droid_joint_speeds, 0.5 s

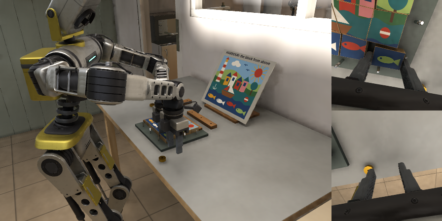R joints 101 41 -117 107 -88 69 30, 419 -171 86, 0 0 -100, 56 -83 0, 45. L joints 68 14 -88 98 68 -89 117, 370 -8 35, 0 0 -100, 55 -84 0, 54. Torso joints 430. Base. Camera 468 -977 601, -8 90 -42, 100 7 -5

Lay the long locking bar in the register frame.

[0.00, 0.00, 0.00, 0.00, 0.00, 0.00, 0.00, 0.59, 0.05, -0.14, 0.00, -0.20, 0.14, -0.17, -0.05, 0.48, 0.000, 0.000, 0.000, 0.000]
